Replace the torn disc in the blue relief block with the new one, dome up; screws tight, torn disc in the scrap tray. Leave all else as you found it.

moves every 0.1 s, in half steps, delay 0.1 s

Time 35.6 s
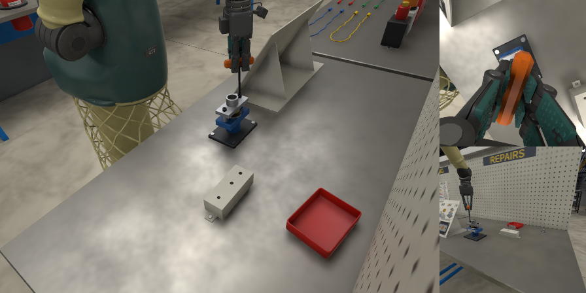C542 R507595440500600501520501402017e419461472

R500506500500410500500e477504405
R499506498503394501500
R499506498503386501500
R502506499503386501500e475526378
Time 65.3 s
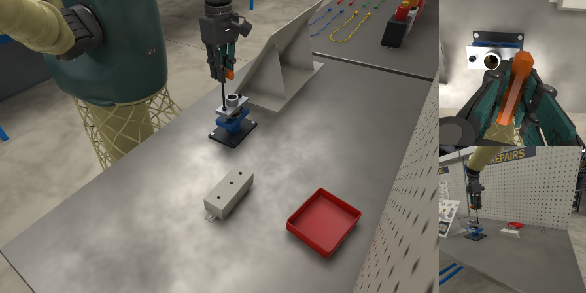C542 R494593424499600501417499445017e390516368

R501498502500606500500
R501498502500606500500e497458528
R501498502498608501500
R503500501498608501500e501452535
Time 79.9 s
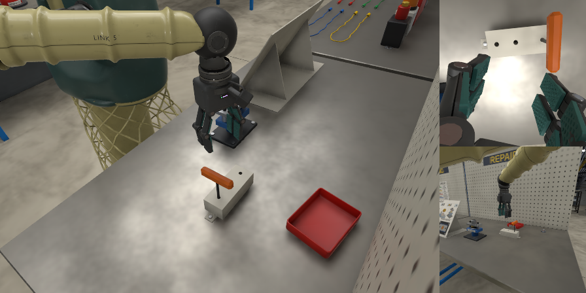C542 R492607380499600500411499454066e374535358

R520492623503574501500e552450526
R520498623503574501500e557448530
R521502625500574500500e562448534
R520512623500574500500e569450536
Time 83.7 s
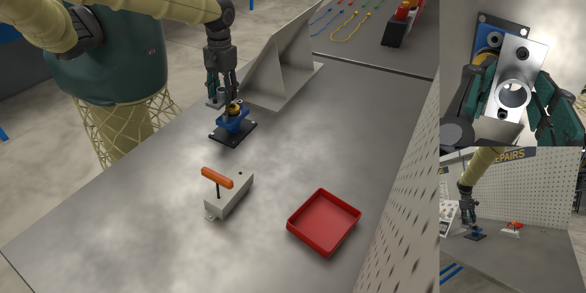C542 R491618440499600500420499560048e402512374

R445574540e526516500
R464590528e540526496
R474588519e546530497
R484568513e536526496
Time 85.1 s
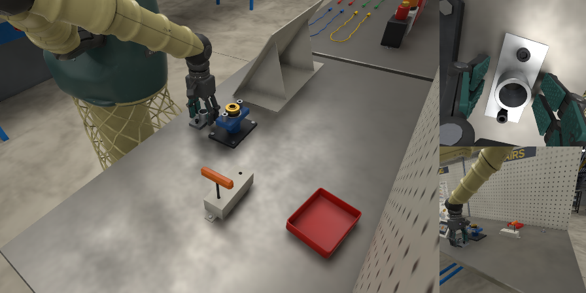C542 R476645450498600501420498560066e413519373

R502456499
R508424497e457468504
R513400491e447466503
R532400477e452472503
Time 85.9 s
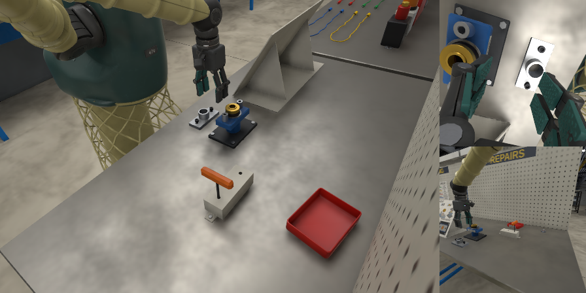C542 R488618442499600501420499560061e401511374

R555496460e522512500
R527498480e513506501
R508500495
hold
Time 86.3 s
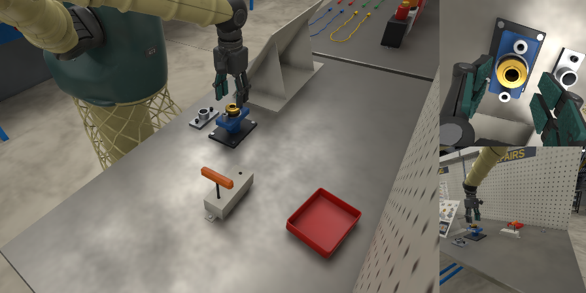C542 R500617433499600501420498560060e405514374

hold
hold
hold
R500502500
hold
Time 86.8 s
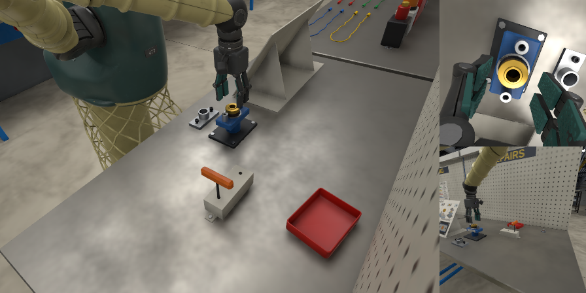C542 R501617433499600501420499560060e405514374

hold
hold
R500506500
R500514500
R501524502
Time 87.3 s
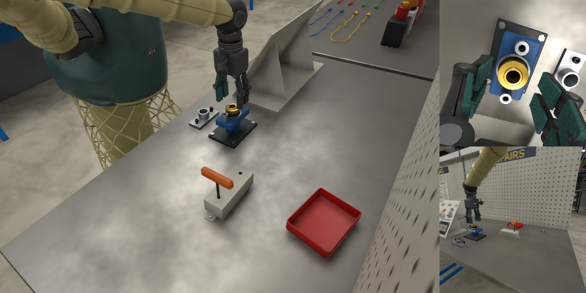C542 R500618432499600501420499560060e405514374

R501530502
R498526501
R498518501
R500510500e505508497
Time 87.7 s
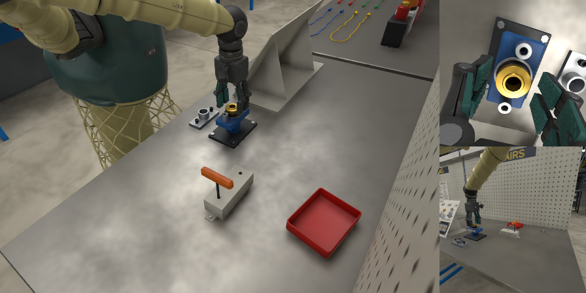C542 R500624432499600501420499560060e408516373

Re502506496
hold
R498498501500500500460
R498498501500500500460
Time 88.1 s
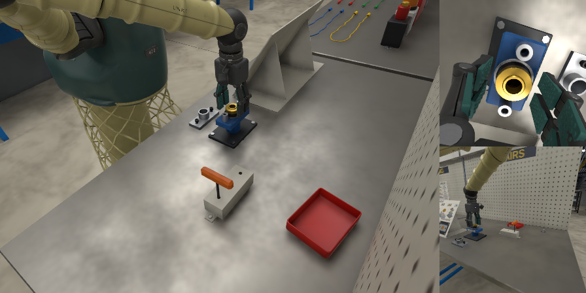C542 R501624432499600501420499560060e408517373

R500500500500500500460
R501502502500500500460
hold
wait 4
R500492500
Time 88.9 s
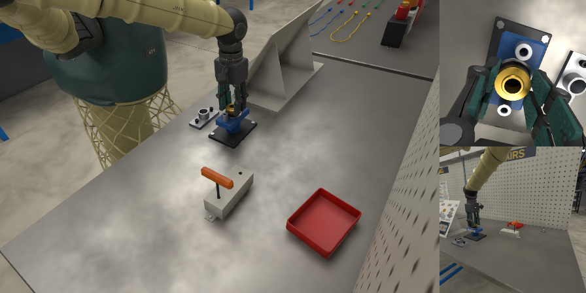C542 R500624433499600501420499560040e408517373

R499484498
R487474487
R472472471e451500487
R450484444e422512472
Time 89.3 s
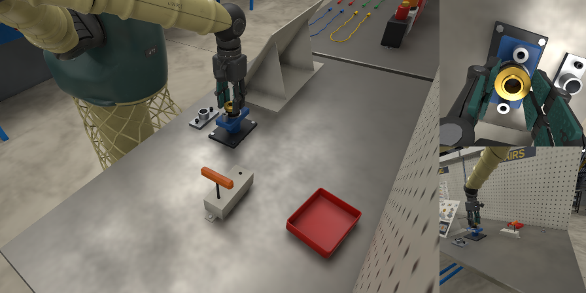C542 R499620430499600501420499560040e405515373

R434504424e405526464
R435534425e418536465
R446564439e445542471
R464586459e478544476
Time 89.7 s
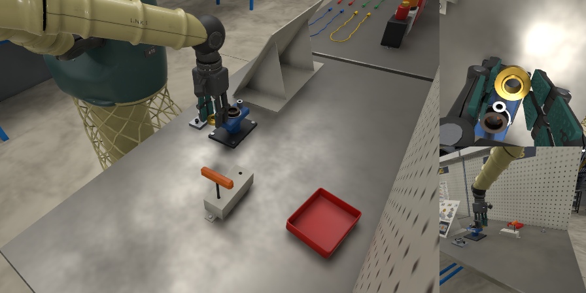C542 R485624415500600501420499560040e387521365

R475592473e497544481
R485576484e507534486
R491550494e509522492
R497526499e508510497
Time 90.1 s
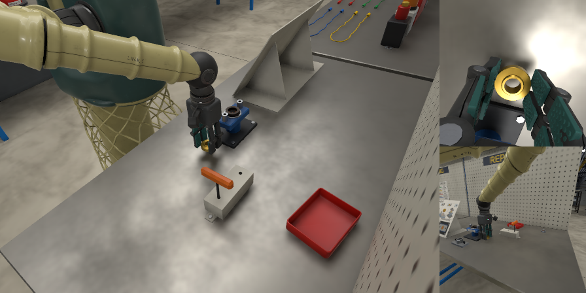C542 R480642410499600501420498560040e385530361

R501516502498500501519e505504497
R501506502
R500502500
hold
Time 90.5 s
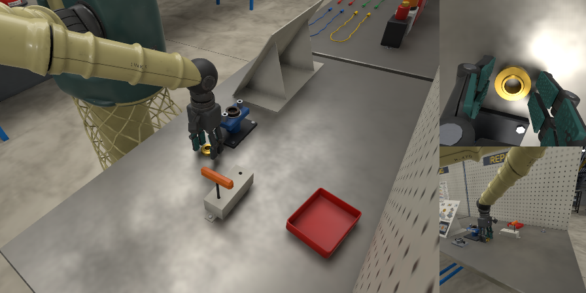C542 R480645410498600500420498560060e386531360

hold
hold
R501474502
R503444505
R508412512e476468511
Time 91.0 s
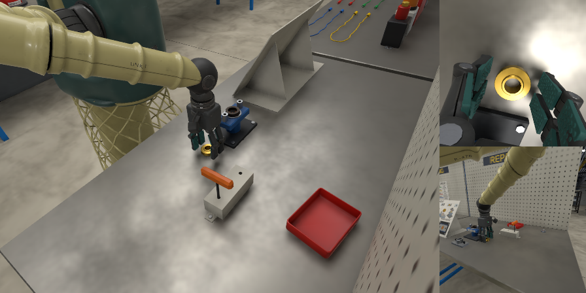C542 R480643410498600500420498560060e386530361

R516396521e485462517
R533410536e517456522
R550434556e552456528
R568466575500500500500e587462534
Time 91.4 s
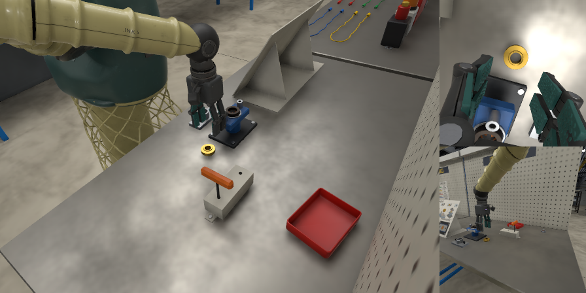C542 R484624414499600500420499560060e384522364

R575490583e603472538
R561500568e587482532
R539500546e556492521
R517500522e525498510
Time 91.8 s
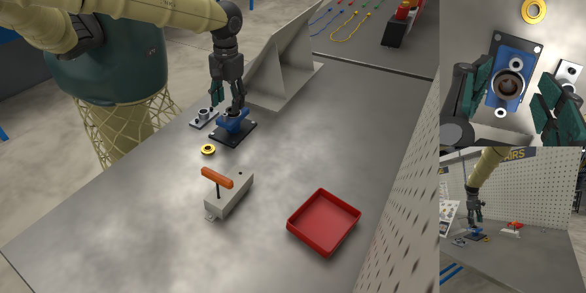C542 R498619430498600500420499560060e403515372

hold
hold
hold
R500506500
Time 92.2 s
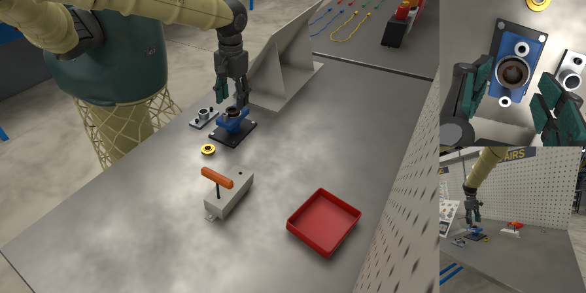C542 R500619433499600500420499560060e406515374

R500514500
R501524502
R501532502
R500528500
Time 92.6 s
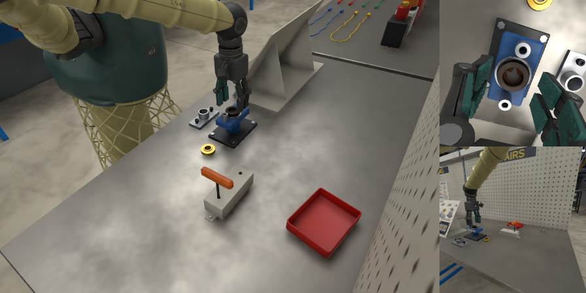C542 R500622433499600500420499560060e408516373

R500518500
R500508500
hold
hold
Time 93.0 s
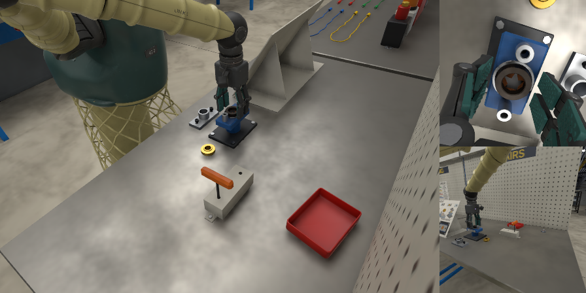C542 R500627432499600500420499560060e409517373

R501500502500500500460
R500500500500500500460
R500500500500500500460
R500500500500500500460
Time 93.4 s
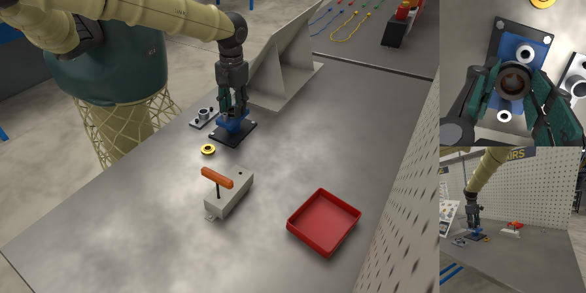C542 R501627432499600500420499560041e409517373

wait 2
R499490503
R499478503e492496498
R501462502e486492500
R505452492e482488502
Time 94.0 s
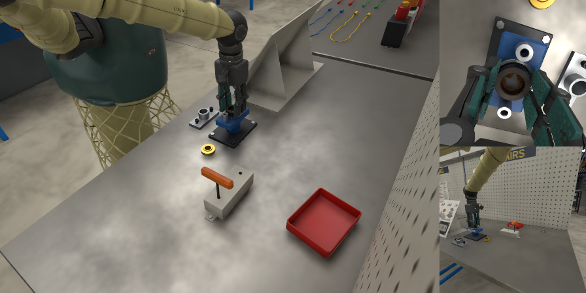C542 R501625433499600500420499560040e408516373

R524460456500502500500e482498495
R544474417500506500500e490512488
R558490391500506500500e500524486
R563498383500506500500e508528487
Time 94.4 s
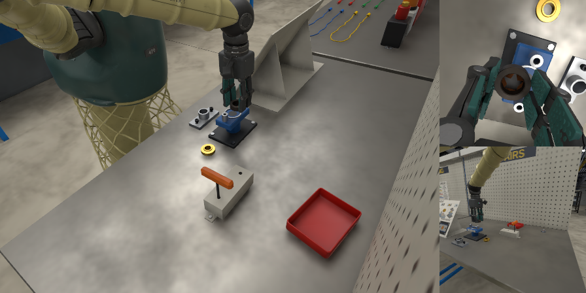C542 R505617424499600501421499562040e405516372

R564504385500506500500e517530489
R564510385497506499500e522532490
R563516383496506498500e529534493
R563520380497508499500e534536494
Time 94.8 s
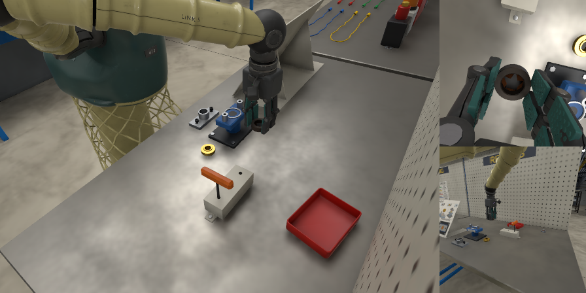C542 R519617399498600502424498565040e408523369

R563520383497508499500e541536497
R564522385497506499500e548540500
R563528388496506498500e552546502
R561536389498506497500e557552503
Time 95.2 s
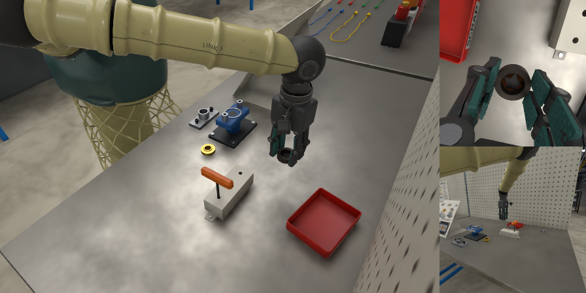C542 R533622373498600502427497569040e417532368

R560544390499506498500e562558507
R557546396497506499500e567562511
R544540421
R529526450496502498500
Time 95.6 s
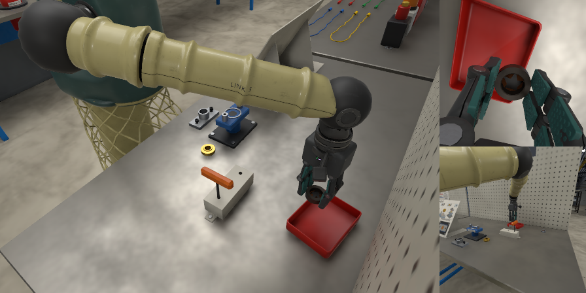C542 R546631349498600502430497572040e431545370

R514510477
hold
hold
hold
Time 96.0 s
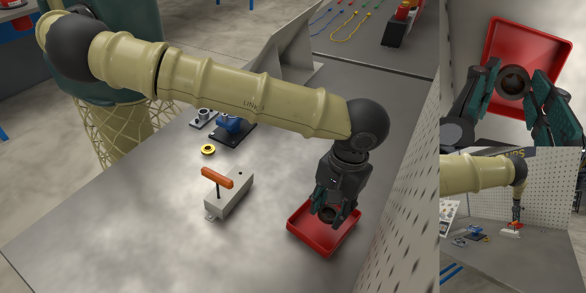C542 R549634342499600501431499572040e436549372

R497516507500504500500
R496532512500506500500
R497540509
R499536503
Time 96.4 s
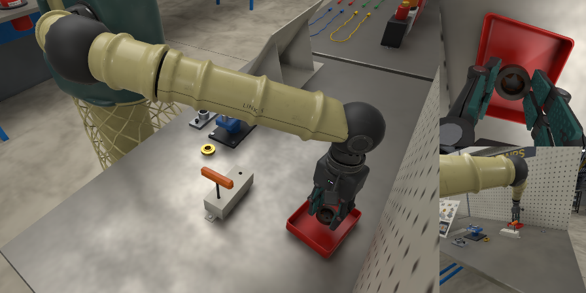C542 R549638344499600501433499574040e436550371

R501526502
R501514502500500500515
R499504503500500500513
hold
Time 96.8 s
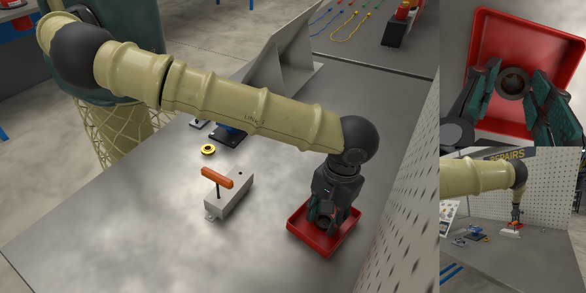C542 R549644344499600501433499574041e437553371

R500500500
hold
hold
hold
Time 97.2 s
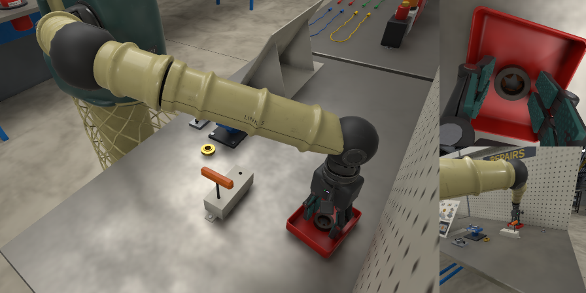C542 R549644344499600501433499574054e437553371

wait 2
R498484501
R497466499e492488498
R489446490e482482495
R478438476500502500500
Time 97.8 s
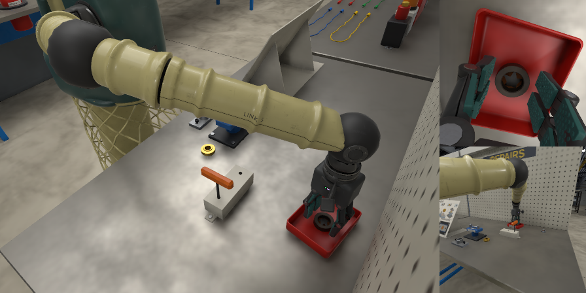C542 R549641344499600501433499574054e436551371

R456442447
R435458425500502500504
R426476412500504500500e441498472
R422490410500504500505e443508470
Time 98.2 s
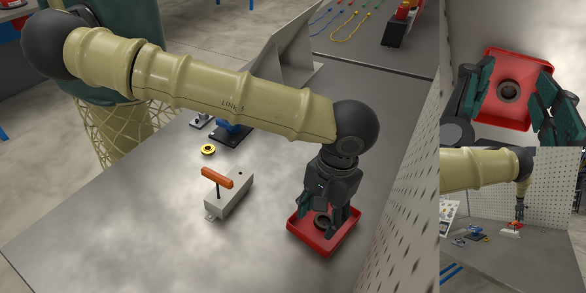C542 R540629333500600500434499575056e427546368

R422500410501504502500e448512474
R422504410500504500503e451512477
R422510410e454516477
R422518410498502501500e458522479
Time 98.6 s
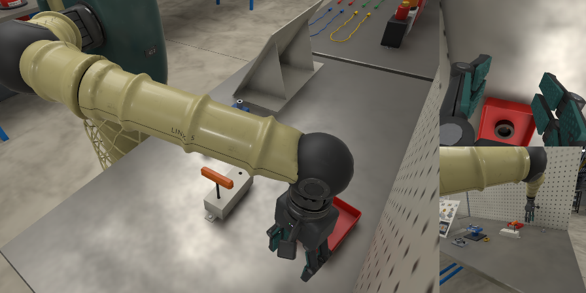C542 R523629313500600501436499577064e415548362

R426530412498504501500e466528481
R434538424e473530484
R449530443498502501500
R467520464
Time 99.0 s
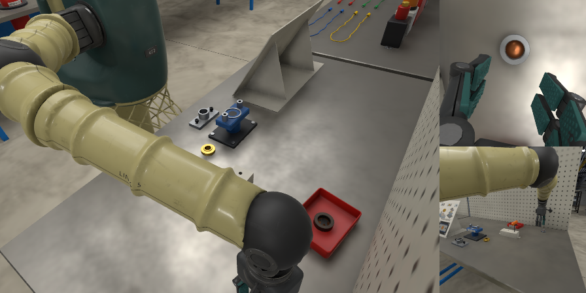C542 R507635294500600501438499578064e407554358

R486508485
R498500497
hold
hold
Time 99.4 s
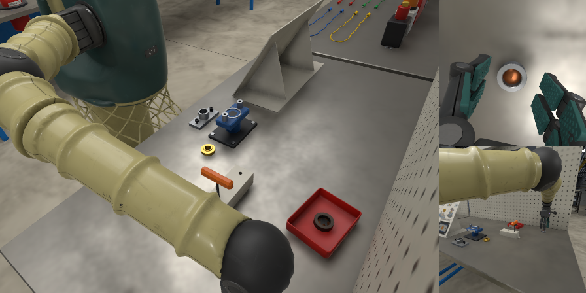C542 R503638289499600501438499578064e406556357

hold
hold
hold
R501496502
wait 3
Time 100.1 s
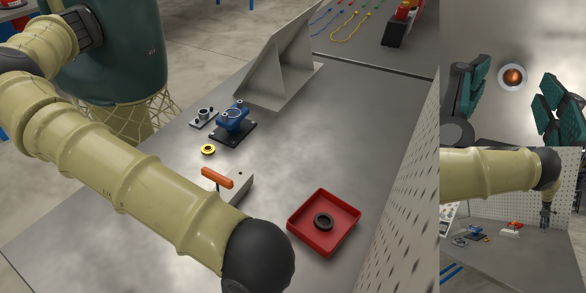C542 R503637289499600500438499578064e406556357

R503516505
R505532508
R504536507
R501528502
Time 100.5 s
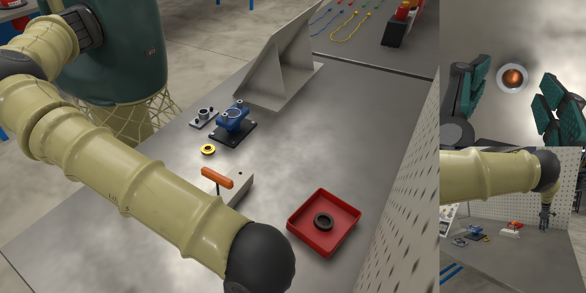C542 R504642290499600500438499578064e407557357

R500516500
hold
hold
R499496503500500500460
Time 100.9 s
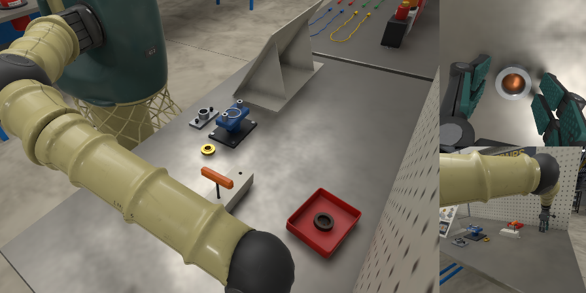C542 R504645290499600500438499578064e408559357

R499498503500502500460
R500500500500502500460
R500500500500500500460
R500500500500498500490
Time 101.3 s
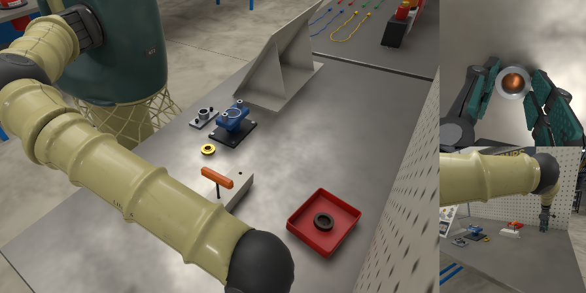C542 R504645290499600500439499579042e408559357

R499500503500500500490
R499500503500500500490
hold
hold
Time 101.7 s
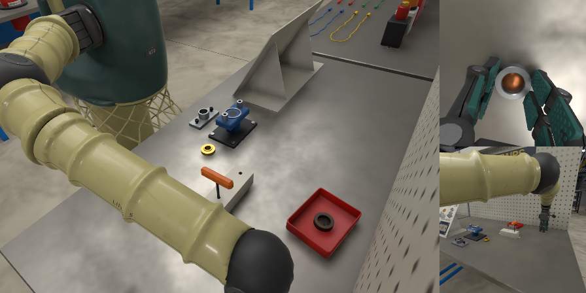C542 R504645290499600500438499579042e407559357

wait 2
R500486500
R500470504
R500450526e477476498
R500440552500498500500
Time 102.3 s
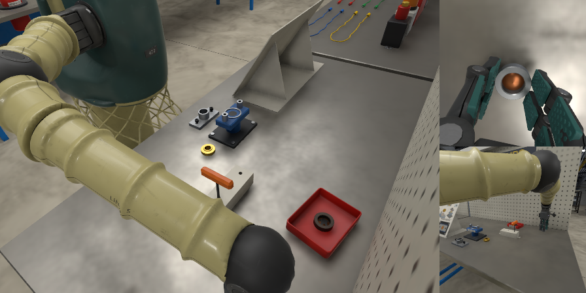C542 R504641291499600501438499579042e407557357

R500436581500496500500
R499438608501494502500
R499442620503494501500
R498442623503494501500e456456505
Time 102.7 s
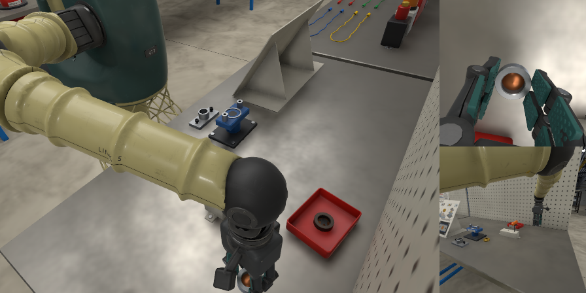C542 R503628310499600500436500577042e397546357

R498444623503492501500e459458507
R500446621503492501500e468460509
R500452624503494501500e475464509
R499462627501494502500e480468510
